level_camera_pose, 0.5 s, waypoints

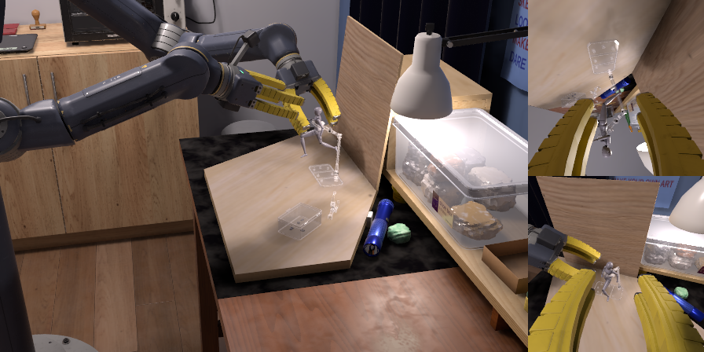R 47 468 1255, 80 41 44, 44 9 -89, 56. L 123 571 1373, 39 62 -68, 91 -16 38, 57. Camera 702, 0 45 89, 100 0 0
R512617564580541544544509411056 L531643593539562432591484538057

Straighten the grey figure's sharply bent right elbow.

R512617564580540545545508411056 L530630592548533419587469539055
